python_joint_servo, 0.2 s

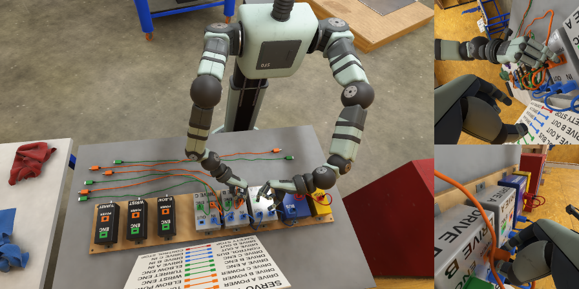R joints 106 14 -11 91 -57 14 -120, 565 -179 913, 71 3 -71, -1 100 4, 3, tips 10 30 103, 13 53 106, 6 38 53, -8 36 47. L joints 94 -1 33 46 -41 -33 -121, 616 -120 1028, 58 -59 -57, 67 74 -9, 20, tips 12 -17 105, 12 -62 105, 5 -36 62, -8 -34 55. Torso joints 814. Base. Camera 793 -331 1778, -48 10 -87, 13 99 4
right.servo_j([1.842, 0.239, -0.187, 1.590, -0.999, 0.248, -2.094])
right.gripper.move(0.003)
right.move_thumb(0.010, 0.030, 0.103)
right.move_index(0.013, 0.053, 0.106)
right.move_middle(0.006, 0.038, 0.053)
right.move_ring(-0.008, 0.036, 0.047)
left.servo_j([1.638, -0.021, 0.572, 0.805, -0.708, -0.571, -2.114])
left.gripper.move(0.020)
left.move_thumb(0.012, -0.017, 0.105)
left.move_index(0.012, -0.062, 0.105)
left.move_middle(0.005, -0.036, 0.062)
left.move_ring(-0.008, -0.034, 0.055)
torso.move(0.814)
base.move(0.000, 0.000, 0.000)

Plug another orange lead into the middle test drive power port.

right.servo_j([1.802, 0.251, -0.190, 1.549, -0.991, 0.238, -2.089])
right.gripper.move(0.000)
right.move_thumb(0.017, 0.063, 0.085)
right.move_index(0.021, 0.015, 0.083)
left.servo_j([1.631, -0.026, 0.578, 0.789, -0.704, -0.581, -2.111])
